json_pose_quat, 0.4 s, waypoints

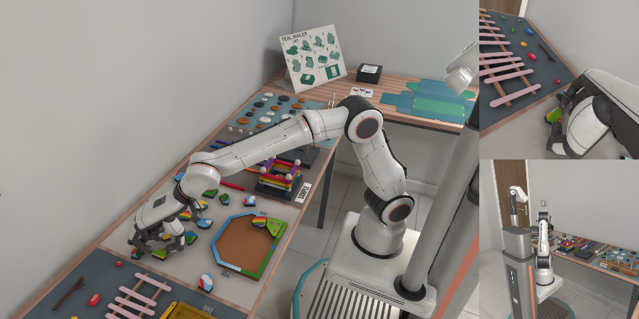R 601 473 8, 0 8 -100, 87 49 4, 18, tips 24 38 154, 24 93 156, 9 62 99, -14 57 89, -30 57 80. Camera 87 960 787, 38 -73 -57, -89 -46 -1
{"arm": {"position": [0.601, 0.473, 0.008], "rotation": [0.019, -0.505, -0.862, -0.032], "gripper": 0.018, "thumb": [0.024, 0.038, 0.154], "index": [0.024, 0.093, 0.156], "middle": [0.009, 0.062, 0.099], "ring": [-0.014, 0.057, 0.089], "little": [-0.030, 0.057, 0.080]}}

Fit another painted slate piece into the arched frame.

{"arm": {"position": [0.593, 0.466, 0.029], "rotation": [0.019, -0.524, -0.851, -0.032], "gripper": 0.004, "thumb": [0.025, 0.050, 0.151], "index": [0.025, 0.082, 0.152], "middle": [0.009, 0.062, 0.092], "ring": [-0.014, 0.059, 0.082], "little": [-0.030, 0.058, 0.075]}}
